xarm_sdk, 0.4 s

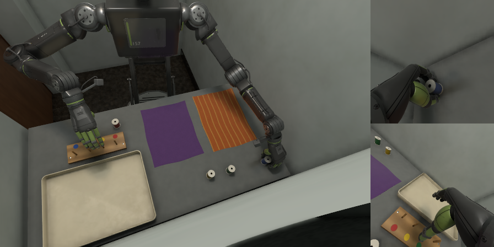R 456 -232 954, 14 5 -99, 94 31 15, 96, tips 15 -12 123, 21 106 124, 4 106 125, -13 107 122, -28 104 102. L 618 527 800, -1 0 -100, -90 -43 1, 26, tips 15 -23 125, 24 -67 125, 6 -62 126, -10 -40 66, -21 -39 59. Base. Camera 814 10 1703, -43 14 -89, 14 99 9
right.set_servo_cartesian([456.3, -231.7, 953.8, 171.6, -0.1, 108.1])
right.set_gripper_position(850)
right.move_thumb(15.0, -12.0, 123.1)
right.move_index(21.1, 105.7, 124.2)
right.move_middle(4.0, 106.3, 125.3)
right.move_ring(-12.5, 106.7, 121.6)
right.move_little(-28.1, 104.4, 102.2)
left.set_servo_cartesian([618.2, 527.2, 799.7, 179.6, 0.3, -64.7])
left.set_gripper_position(234)
left.move_thumb(14.8, -23.3, 124.6)
left.move_index(23.7, -67.1, 125.3)
left.move_middle(6.0, -62.1, 125.6)
left.move_ring(-10.3, -40.0, 66.2)
left.move_little(-21.2, -38.8, 59.2)
base.move(0.0, 0.0, 0.0)

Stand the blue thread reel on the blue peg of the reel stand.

right.set_servo_cartesian([456.0, -231.7, 954.0, 171.6, -0.1, 108.1])
left.set_servo_cartesian([618.3, 527.0, 817.3, 179.6, 0.3, -64.7])
left.set_gripper_position(86)
left.move_thumb(16.0, -32.6, 123.2)
left.move_index(23.5, -62.5, 124.4)
left.move_middle(6.0, -60.6, 124.0)
left.move_ring(-10.2, -40.0, 60.9)
left.move_little(-20.4, -40.4, 55.5)
base.move(-0.1, 0.1, 0.0)
